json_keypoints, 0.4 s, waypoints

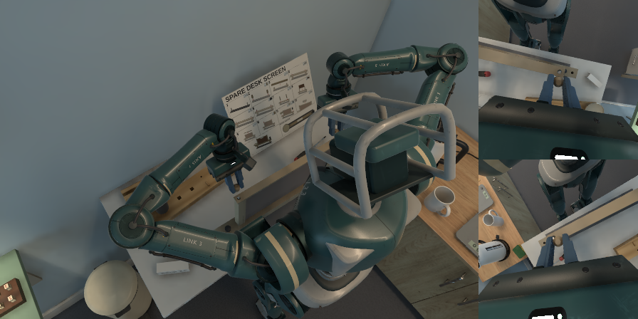R 257 -201 368, -39 12 -91, 29 96 1, 18. L 271 165 370, -33 0 -94, 0 100 0, 18. Base. Camera -81 394 1220, 42 -29 -86, -56 -83 0
{"right": {"points": [304.4, -216.1, 477.5, 251.7, -219.3, 368.1, 262.5, -183.3, 368.3]}, "left": {"points": [311.5, 165.1, 482.8, 271.3, 184.3, 369.8, 271.3, 146.3, 369.7]}, "base": [0.0, 0.0, 0.000]}

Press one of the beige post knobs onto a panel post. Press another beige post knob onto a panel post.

{"right": {"points": [294.5, -225.7, 479.5, 243.3, -223.7, 370.5, 248.1, -204.3, 370.5]}, "left": {"points": [297.8, 168.9, 483.0, 256.5, 178.4, 370.3, 256.9, 158.3, 370.2]}}
